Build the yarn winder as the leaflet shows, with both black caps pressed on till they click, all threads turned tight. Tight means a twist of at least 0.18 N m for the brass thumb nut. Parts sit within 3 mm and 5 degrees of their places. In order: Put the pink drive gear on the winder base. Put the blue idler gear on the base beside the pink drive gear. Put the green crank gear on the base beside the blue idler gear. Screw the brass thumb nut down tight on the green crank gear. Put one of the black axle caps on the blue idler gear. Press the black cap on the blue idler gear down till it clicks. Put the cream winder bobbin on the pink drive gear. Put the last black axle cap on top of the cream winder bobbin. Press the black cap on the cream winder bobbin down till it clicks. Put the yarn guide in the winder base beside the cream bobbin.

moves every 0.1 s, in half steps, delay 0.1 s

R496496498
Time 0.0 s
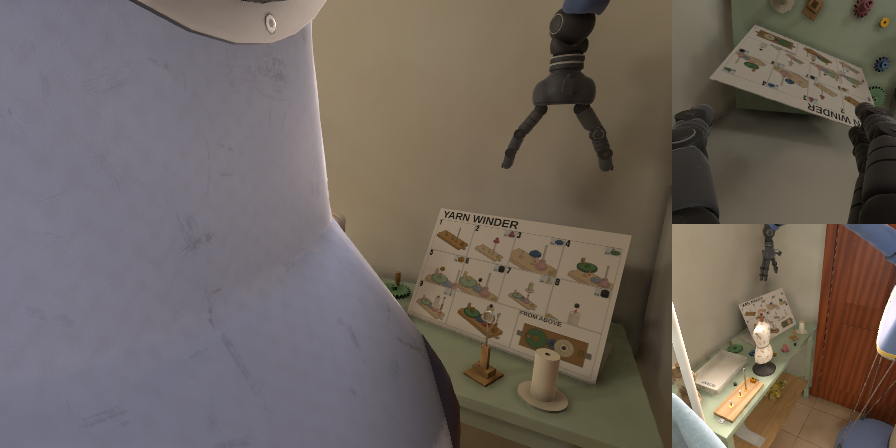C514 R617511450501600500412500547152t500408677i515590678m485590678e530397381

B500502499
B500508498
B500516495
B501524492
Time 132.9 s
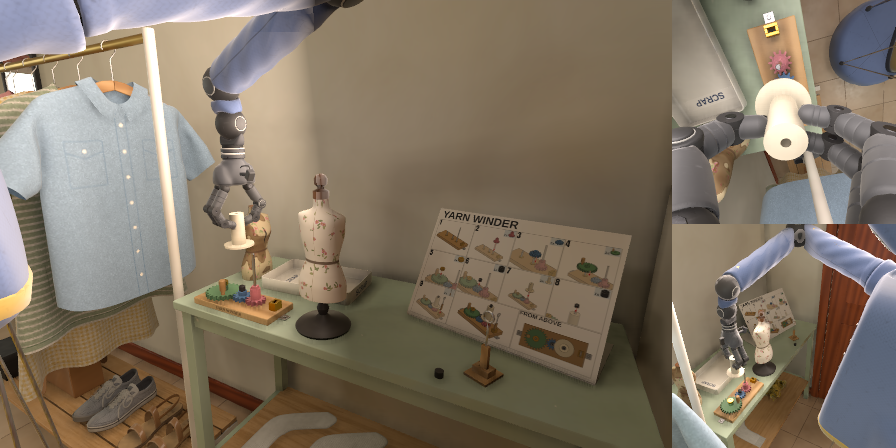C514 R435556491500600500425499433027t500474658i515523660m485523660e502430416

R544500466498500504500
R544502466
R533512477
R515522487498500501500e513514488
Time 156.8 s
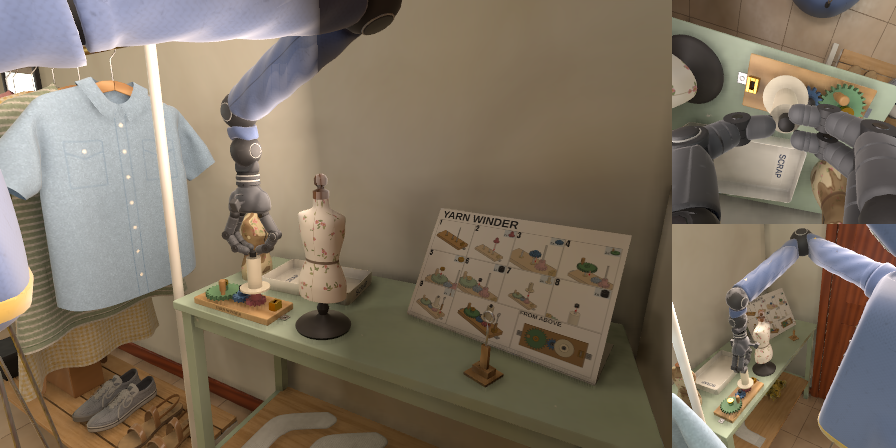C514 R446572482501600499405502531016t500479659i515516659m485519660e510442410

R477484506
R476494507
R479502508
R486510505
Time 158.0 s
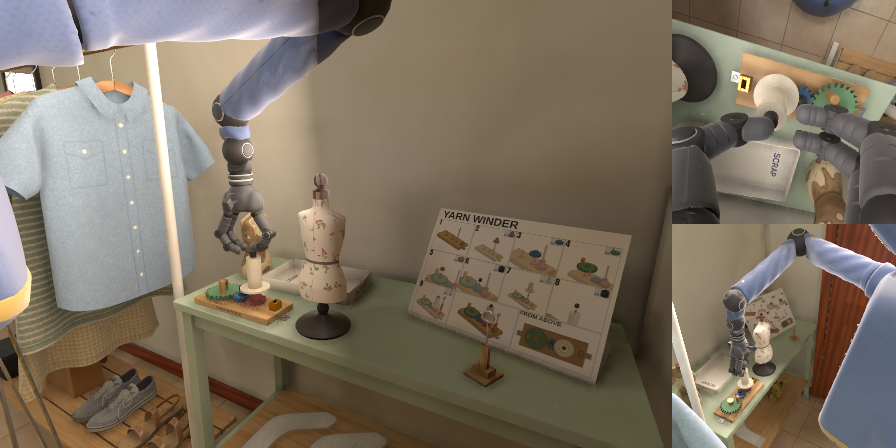C514 R442572484503600499405503531019t500479654i515520660m485520660e507442414

R491486501t500498508
R493470500t500498507
R496464498
R498474497t500501498
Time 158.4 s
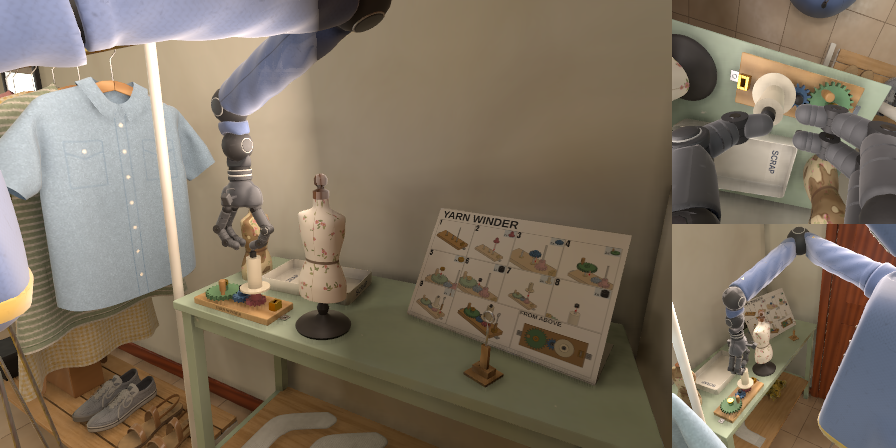C514 R441568484502600499405502531021t500477662i515520660m485520660e507440413

Rt500501496
Rt500501496
hold
hold
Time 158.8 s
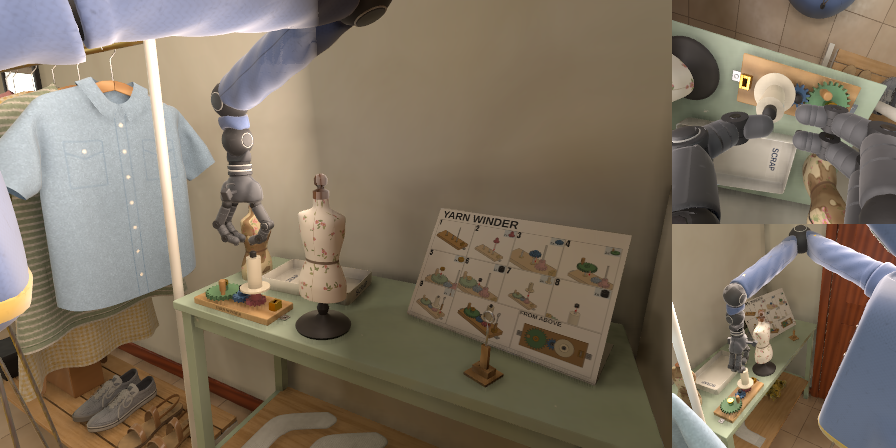C514 R441566484501600499405502531020t500478659i515520660m485520660e508438412

hold
R496498498
hold
hold
hold
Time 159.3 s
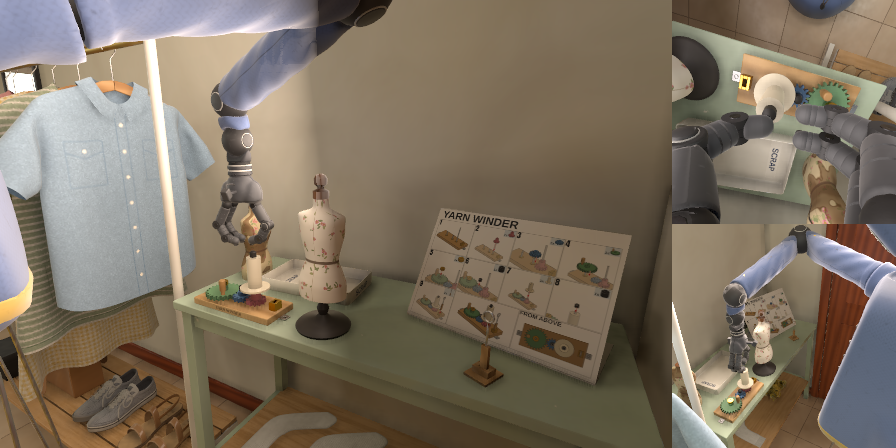C514 R441566484501600499405502531020t500478659i515520660m485520660e508438412

Rt500498502i500502502m500502502
Rt500485512i500515512m500515512
Rt500462520i500540520m500540520
Rt500444517i500554517m500554517
Rt500449508i500550508m500550508
Rt500464499
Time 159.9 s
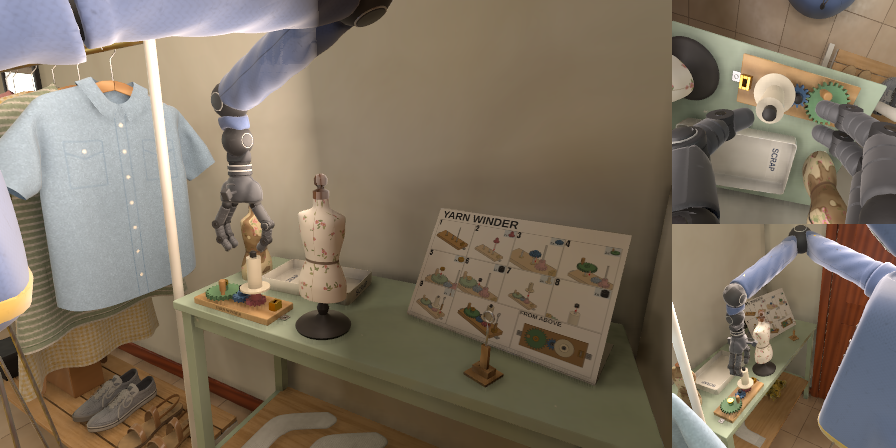C514 R441566484501600499405502531087t500445678i515554679m485554679e508438412

Rt500482497i500517498m500517498
Ri500510498m500510498
Ri500506498
R500496490t500507499i500494499m500494499
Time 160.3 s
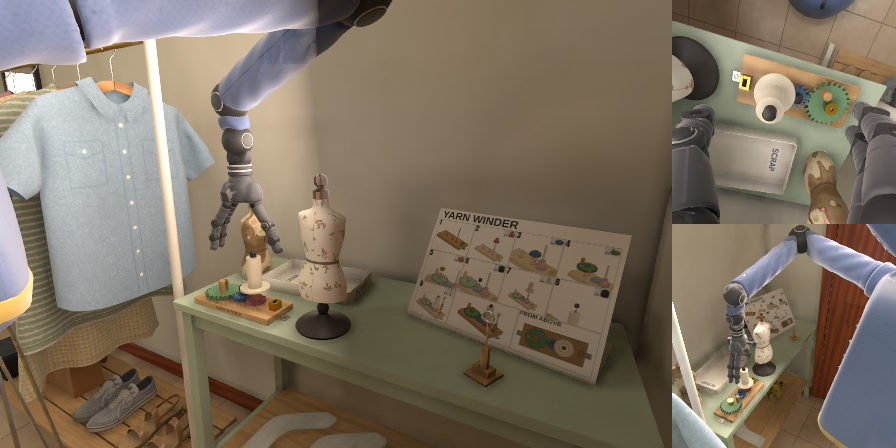C514 R441566484501600499405502531152t500408677i515589679m485589679e508438412

R510494469502502499500t500512499i500489499m500488499
R524490444504504495500i500489499e532486452
R536486420505506494500t500510499i500489499m500490499e541480434
R547482407505508494500t500508500i500488500m500488500e552480414
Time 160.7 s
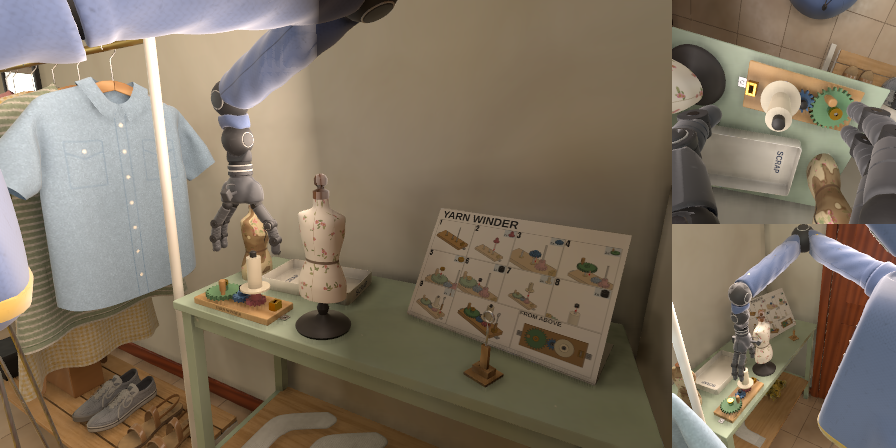C514 R445565475503600501406503533136t500419677i515578678m485578678e513435403

R556484406505508494500t500507500i500487500m500487500e556486403
R562486409505504497500t500506500i500487500m500487500e553492396
R568486417503502498500t500506500i500488500m500488500e553494388
R577488423503502498500t500507500i500487500m500487500e550498381
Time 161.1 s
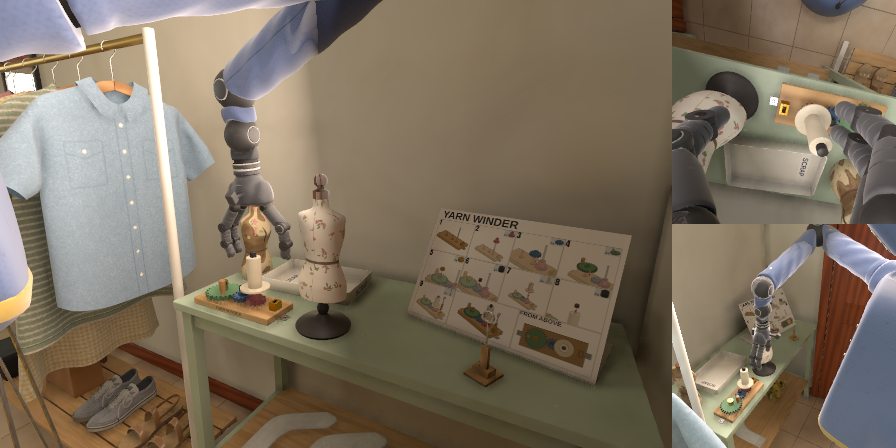C514 R458562456506600505407504537112t500428677i515563678m485564678e525433381

R584490428502500499500t500508500i500487500m500487500e549504372
R588490434501498502500t500509500i500488500m500488500e542508367
R593490441500496503500t500510500i500488500m500488500e536510368
R598492447500496503500t500510500i500488500m500488500e528512374
